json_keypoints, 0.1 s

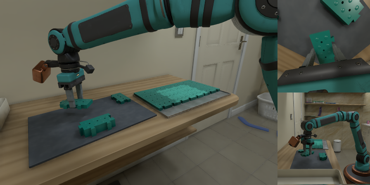R 765 411 77, 0 0 -100, -76 65 0, 55. Camera 177 508 316, 77 -52 -36, -57 -82 -2
{"arm": {"points": [765.8, 411.1, 197.0, 793.9, 387.2, 76.9, 737.0, 435.6, 77.1]}}

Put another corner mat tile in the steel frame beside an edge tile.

{"arm": {"points": [729.6, 347.8, 197.6, 743.1, 317.3, 77.6, 716.4, 378.3, 77.6]}}
